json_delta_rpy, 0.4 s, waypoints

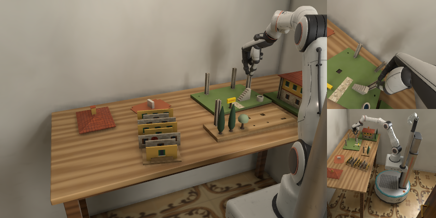R 729 -278 155, 0 0 -100, 100 6 0, 0, tips 21 54 177, 23 79 178, 9 62 105, -14 57 94, -30 56 85. Base. Camera -329 565 621, 84 -30 -46, -35 -94 -3

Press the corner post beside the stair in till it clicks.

{"arm": {"position": {"x": -0.2, "y": -0.6, "z": 14.2}, "rotation": {"roll": 0.1, "pitch": -0.1, "yaw": 0.0}, "thumb": {"thumb_x": 0.2, "thumb_y": -1.3, "thumb_z": -0.2}, "index": {"index_x": 0.0, "index_y": 0.5, "index_z": -0.1}, "middle": {"middle_x": -0.5, "middle_y": 0.1, "middle_z": 0.1}, "ring": {"ring_x": -0.4, "ring_y": -0.1, "ring_z": -0.1}, "little": {"little_x": 0.4, "little_y": 0.0, "little_z": 0.2}}}
